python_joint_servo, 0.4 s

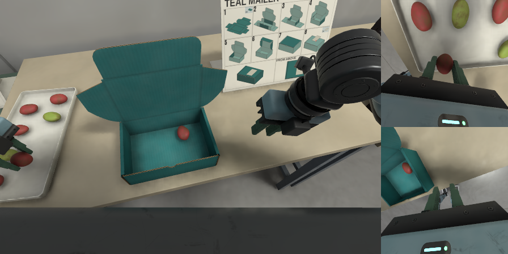R joints 111 53 -82 132 82 -83 79, 407 -170 940, 15 18 -97, 1 -98 -18, 26. L joints 121 88 -109 119 -97 77 -71, 372 453 849, 0 0 -100, 98 -22 0, 37. Torso joints 406. Base. Camera 183 0 1298, 54 0 -84, 0 -100 0
right.servo_j([1.930, 0.930, -1.438, 2.308, 1.438, -1.443, 1.376])
right.gripper.move(0.026)
left.servo_j([2.105, 1.541, -1.902, 2.078, -1.699, 1.341, -1.242])
left.gripper.move(0.037)
torso.move(0.406)
base.move(0.000, 0.000, 0.000)

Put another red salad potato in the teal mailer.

left.servo_j([2.125, 1.456, -1.826, 2.189, -1.685, 1.430, -1.280])
left.gripper.move(0.027)
